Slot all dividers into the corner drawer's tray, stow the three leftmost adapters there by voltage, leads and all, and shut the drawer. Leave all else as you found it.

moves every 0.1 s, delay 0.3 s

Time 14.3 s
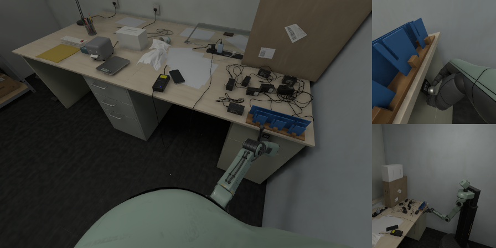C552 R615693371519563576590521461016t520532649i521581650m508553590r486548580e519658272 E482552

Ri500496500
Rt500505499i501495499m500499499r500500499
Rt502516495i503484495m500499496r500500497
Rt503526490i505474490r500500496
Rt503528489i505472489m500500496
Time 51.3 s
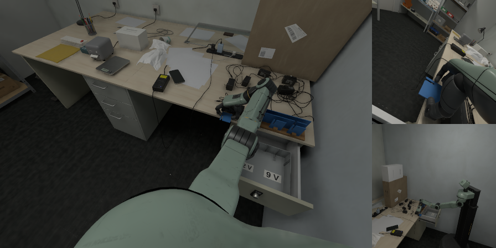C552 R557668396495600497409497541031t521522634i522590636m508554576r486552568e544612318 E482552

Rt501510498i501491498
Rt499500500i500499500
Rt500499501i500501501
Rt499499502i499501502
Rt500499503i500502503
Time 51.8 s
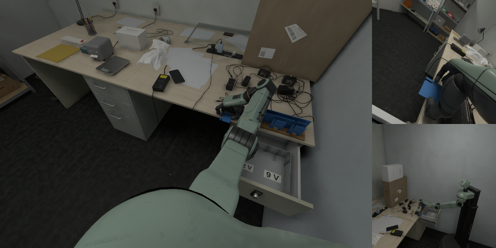C552 R557668396495600498409497540031t521522634i522590636m508554576r486552568e544612318 E482552

Rt499497504i499503504m500499504r500498504
Rt498497504
Rr500499503
R500499499t498496502
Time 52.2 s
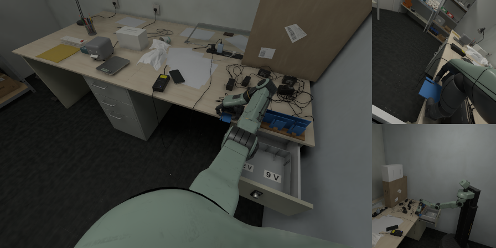C552 R558668396495600498409497540033t520521636i522592639m508554576r487552568e544612318 E482552

R500495499m500500501
R500487498t500495502
R498478494t501498501m500500504r500499503
R496476492t501499500i499501500m500500506r500498505
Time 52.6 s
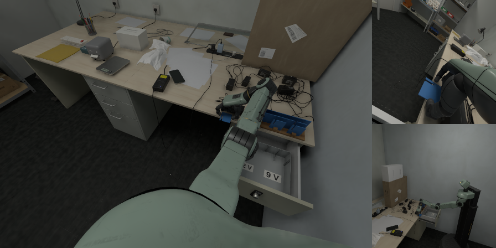C552 R557667396496600498409497540036t519519640i521594641m508553580r487550571e543612317 E482552

R497481494i499502500m500500507r500499506
R498489496m500500505r500499505
Rt500500499m500500503
Rr500500502
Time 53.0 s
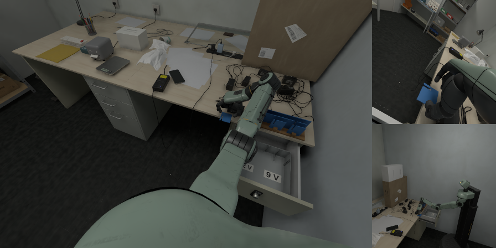C552 R556658394496600499409497541038t519516641i521594641m508552585r487549575e543615316 E482552

R500499500m500500501
hold
hold
hold
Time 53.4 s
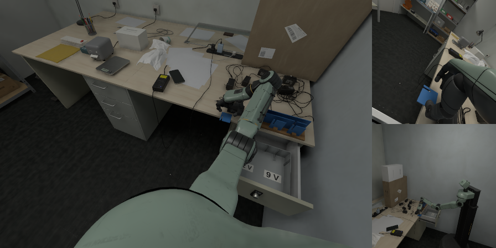C552 R556656393495600498409497541039t520516640i520596641m508552589r487548579e543616316 E482552

Rt501497502i500504503m500500505
Rt504488507i503514508m499502524
Rt497480509i506521509m498526549
Rt495478506i508519505m500564553
Rt497484501i507514500m501562534
Rt502491499i505508499m502543510
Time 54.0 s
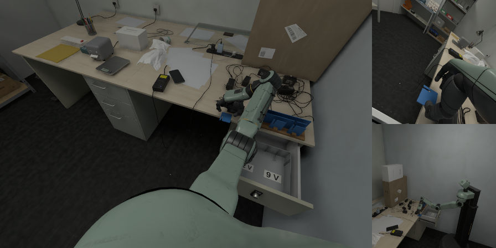C552 R556656393495600498409497540046t521512642i520602645m508552597r487549580e543616316 E482552

Rm501521500
hold
Rt500499500
hold
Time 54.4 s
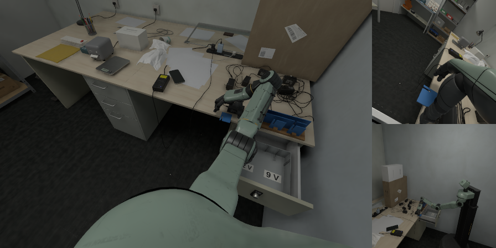C552 R556656393495600498409497540108t517490648i529623650m507611650r487549580e543616316 E482552

Rt500505501i501500500m500499500
R499500500503501499500t500509501i500496500m500495500
R499500499506503497500t500512501i500493500m500492500
R499500497510504495500t500510500i500491499m500489500
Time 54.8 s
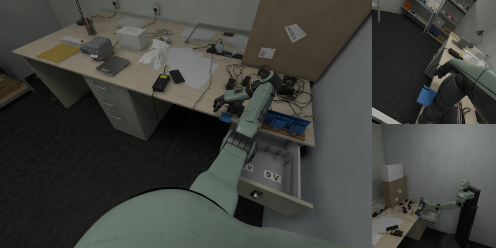C552 R556656393495600498409497540115t520487647i530624650m508626650r487549580e543616316 E482552

R498500497513505493500t500507500m500489500
R497501496514505493500t500505500i500494499m500489500
R498501496515506493500i500492500m500489500
R498501496515507494500t500501498i500490500m500489500
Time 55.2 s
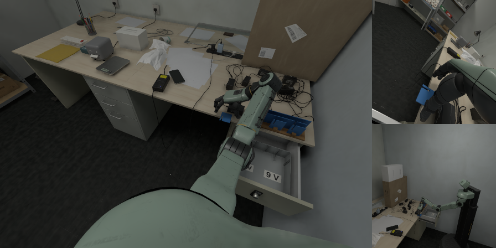C552 R556656393500600507410497544100t520497648i530615651m508618650r487549580e540623311 E482552

R497502496515508495500t500505499i500489500m500489500
R497502496515509497500t500508500i500489500m500489500
R496501495514510498500t500510500i500489500m500489500
R495501494514511499500t500511500i500489500m500489500
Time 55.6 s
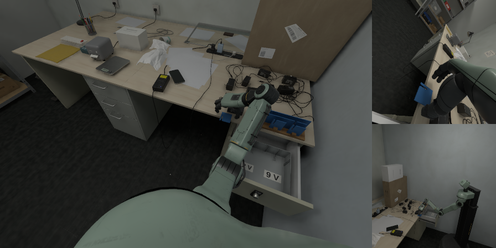C552 R555656392512595529414496551082t520503649i530605650m508603650r487549580e534638300 E482552

R495502494514511500500t500511500i500489500m500489500
R494502494514511501500t500511500i500489500m500489500
R493502493514512501500t500510500i500489500m500490500
R492502492514512502500t500510500i500495500m500495500
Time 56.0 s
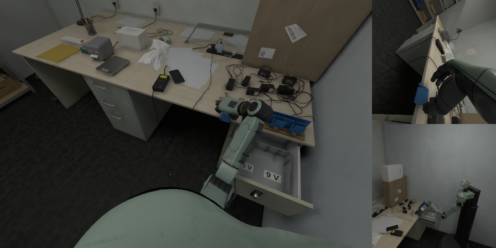C552 R554656391522586546423486562058t520514649i530591650m508590650r487549580e525650287 E482552

R492502491514511503500t500510500i500495500m500496500
R491503490514511503500t500510500
R490503490514511504500t500505499i500495499m500495499r500500499
R490504491514511505500t500499500i500499500m501500500r500499500
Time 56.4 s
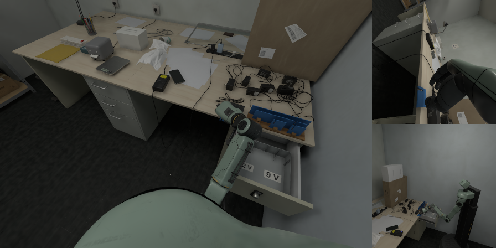C552 R552656388530575559436470571033t520526649i530579650m508577650r487549580e515658272 E482552

R490505492514512505500t499501500
R490507494513512505500t500504500i500499500m500499500
R489508494513511506500t501514497i499494499m499494498r500501497
R489509495513510506500t500501500i501500500m500501500r500501500
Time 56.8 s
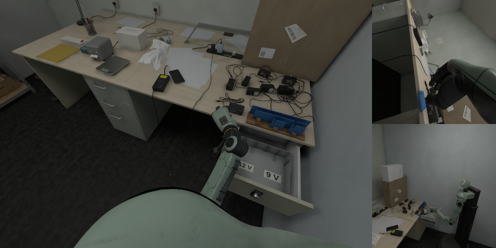C552 R548656384536564568451451572021t520534648i530575649m508574649r487549579e504664257 E482552

R490511496514510506500i501502501
R490512498514511506500t499494502i501504501r500500502
R491512499513511505500
R493511500514510505500
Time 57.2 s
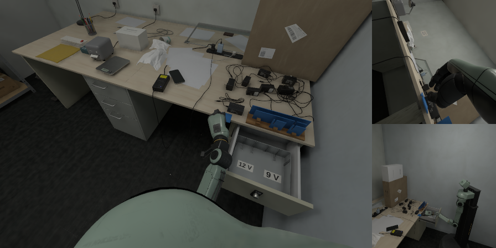C552 R544659382543554573468434568011t520542647i530572649m508572649r487549578e496665244 E482552

R495511501514511505500
R497509502514511503500
R500508503514511502500
R502507504514511502500
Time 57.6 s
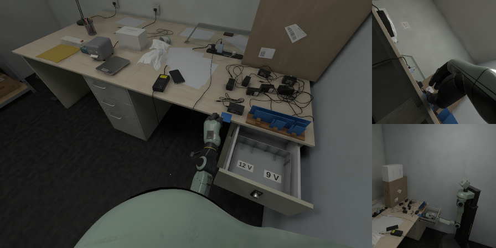C552 R540663381551542575486418556021t519536649i531576650m508576650r487549580e493665238 E482552

R504507504514511502500
R505506505513512501500
R504505505513512500500
R503504505513512499500
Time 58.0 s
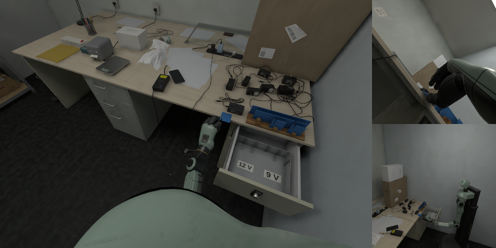C552 R540666382562528573498407538021t519536649i531576650m508576650r487549580e495665242 E482552

R503504504513513498500
R503503504511512498500
R502502504509510498500
R501501503506508499500
